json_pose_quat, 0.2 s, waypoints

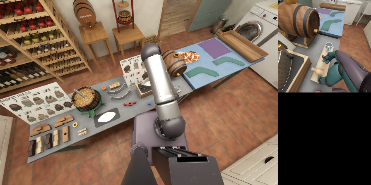R 400 -128 118, 39 33 -86, 38 -91 -18, 52, tips 15 13 124, 23 80 125, 6 81 125, -10 41 66, -22 39 60. Base. Camera 6 153 911, 45 -1 -89, -2 -100 0
{"arm": {"position": [0.400, -0.128, 0.118], "rotation": [0.132, -0.950, -0.167, -0.227], "gripper": 0.052, "thumb": [0.015, 0.013, 0.124], "index": [0.023, 0.080, 0.125], "middle": [0.006, 0.081, 0.125], "ring": [-0.010, 0.041, 0.066], "little": [-0.022, 0.039, 0.060]}, "base": [0.000, 0.000, 0.000]}

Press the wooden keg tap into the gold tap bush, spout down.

{"arm": {"position": [0.400, -0.128, 0.101], "rotation": [0.132, -0.951, -0.165, -0.227], "thumb": [0.015, 0.014, 0.124], "ring": [-0.010, 0.040, 0.066], "little": [-0.021, 0.039, 0.060]}}
